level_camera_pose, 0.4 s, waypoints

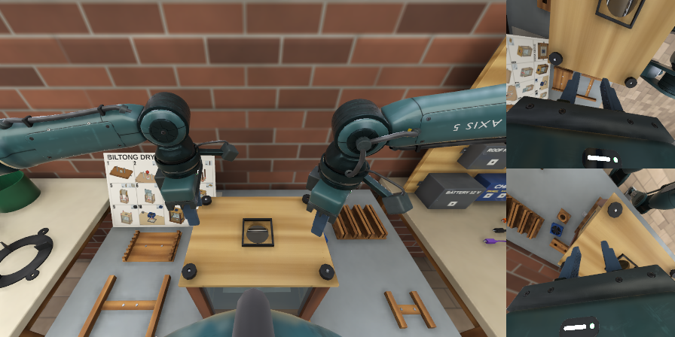R 139 339 240, 0 100 1, -61 1 -79, 38. L -122 338 266, 0 100 2, 9 2 -100, 38. Base. Head 0 40. Camera 709, 0 64 77, 100 0 0
R535585310500600501439501421038 L470585317500600502509502400038 B500500500 E500500

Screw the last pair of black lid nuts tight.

R535585317500600501513501401038 L470585309500600501576500435038
